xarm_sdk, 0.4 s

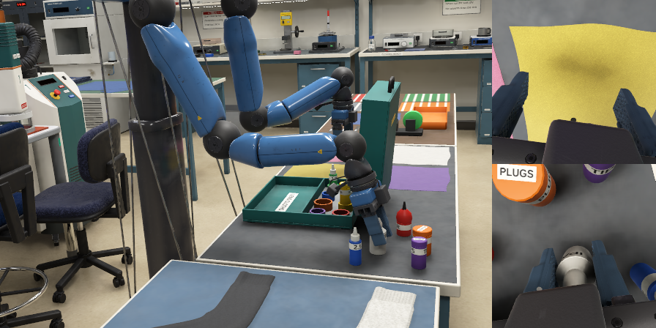R 633 -155 43, 34 0 -94, 0 -100 0, 39. L 335 424 102, 0 0 -100, 0 -100 0, 94. Base. Camera 975 -1358 586, -48 83 -28, 87 48 -6
right.set_servo_cartesian([633.5, -154.5, 43.2, 179.9, -19.9, 0.1])
right.set_gripper_position(354)
left.set_servo_cartesian([335.0, 424.0, 101.9, -179.8, -0.2, 0.1])
left.set_gripper_position(850)
base.move(0.0, 0.0, 0.0)

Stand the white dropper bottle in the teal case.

right.set_servo_cartesian([628.8, -156.1, 67.3, 179.9, -20.0, 0.1])
right.set_gripper_position(321)
